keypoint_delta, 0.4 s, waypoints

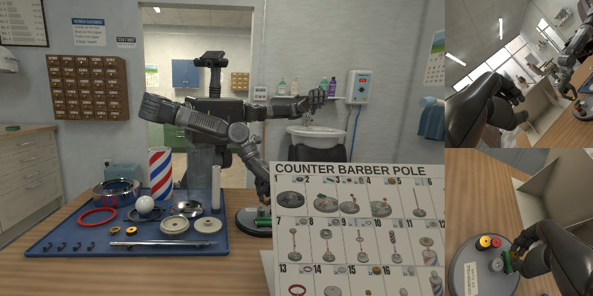R 144 303 628, -1 100 -1, 81 1 -59, 8, tips 15 33 124, 25 57 125, 5 56 125, -10 43 56, -22 42 51. L 389 32 941, -23 71 -66, 36 69 63, 16, tips 15 -31 124, 21 -62 125, 4 -62 126, -12 -62 122, -28 -65 109. Base. Camera 397, 0 22 98, 100 -2 0

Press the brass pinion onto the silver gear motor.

R545510544505501491496501509t502512496i498491497m500496498r500500500l501499501 L500501500502502503498496497t500500500i500499500m500500500r500500500l500500500 B500500500
